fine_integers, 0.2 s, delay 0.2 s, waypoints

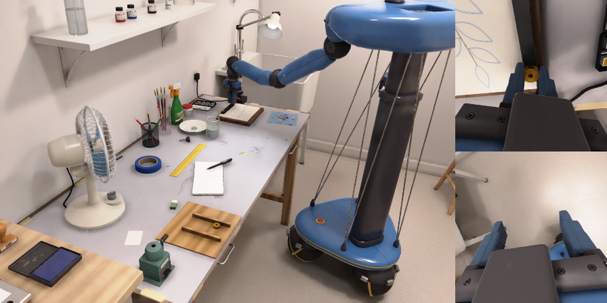R 365 -410 861, 36 -24 -90, -80 -57 -16, 80. L 637 463 813, 0 0 -100, 89 45 0, 21. Base. Camera -1328 1287 1660, 81 -33 -48, -37 -93 2
36455,-40988,86079,26586,-14283,6845,7984,63666,46322,81306,-16427,-26778,29,2142,0,0,0

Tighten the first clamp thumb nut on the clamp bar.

36436,-41002,86077,26664,-14280,6932,8062,63622,46264,81384,-26843,-16296,7,0,-59,34,3
